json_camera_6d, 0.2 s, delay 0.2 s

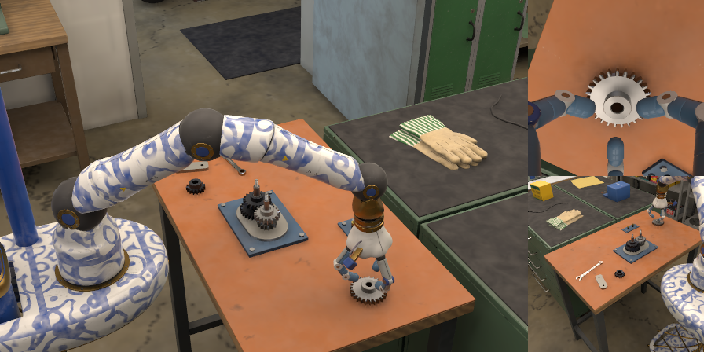R 224 218 1511, 10 82 56, -47 -46 76, 46, tips 0 -31 133, 27 15 132, -27 15 132. Base. Camera 1078, -2 -82 -57
{"arm": {"position": [0.224, 0.218, 1.511], "rotation": [-0.877, 0.337, -0.342, -0.470, -0.456, 0.756], "gripper": 0.046, "thumb": [0.000, -0.031, 0.133], "index": [0.027, 0.015, 0.132], "middle": [-0.027, 0.015, 0.132]}, "base": [0.000, 0.000, 0.000]}

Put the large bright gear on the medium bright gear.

{"arm": {"position": [0.224, 0.236, 1.524], "rotation": [-0.881, 0.286, -0.377, -0.473, -0.485, 0.736], "gripper": 0.045, "thumb": [0.000, -0.031, 0.133], "index": [0.027, 0.015, 0.132], "middle": [-0.026, 0.016, 0.133]}, "base": [0.000, 0.000, 0.000]}
